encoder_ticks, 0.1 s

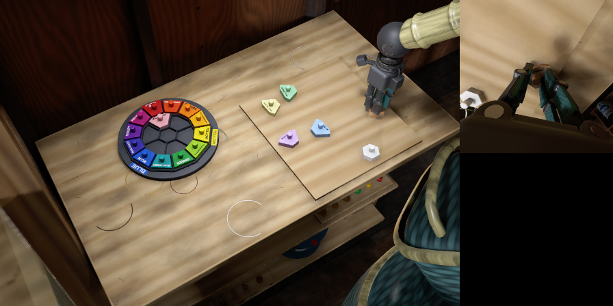R joints 159 49 -8 117 -62 -47 21, 573 -518 47, 0 0 -100, 0 -100 0, 24. Torso joints 446. Base. Camera 37 392 1188, 47 -34 -81, -63 -78 -4
3859,2603,1954,3382,1342,1514,2284,24,446,0,0,2048

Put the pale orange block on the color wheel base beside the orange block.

3859,2603,1954,3382,1342,1515,2284,0,446,0,0,2048
